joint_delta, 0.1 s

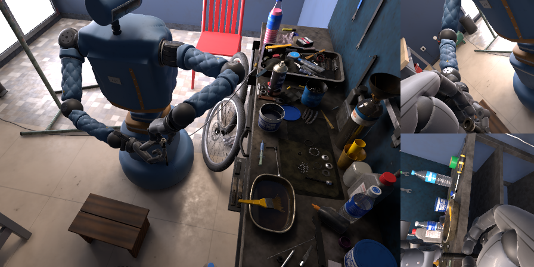R joints 68 -7 -75 68 -69 15 -122, 502 311 84, -42 88 22, 77 47 -43, 0, tips 17 36 108, 24 52 109, 6 45 63, -14 43 56. L joints 123 63 -104 93 135 -84 -74, 503 308 140, 0 0 -100, 23 97 0, 24, tips 17 -26 123, 25 -67 124, 6 -67 124, -13 -41 67. Torso joints 213. Camera 1057 563 876, -63 -13 -76, -20 98 0

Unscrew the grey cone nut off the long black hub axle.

R499499501499500501499500t505515494i499481482m500500500r500500500 L462412528409513338276499t500500500i500500500m500501500r500500500
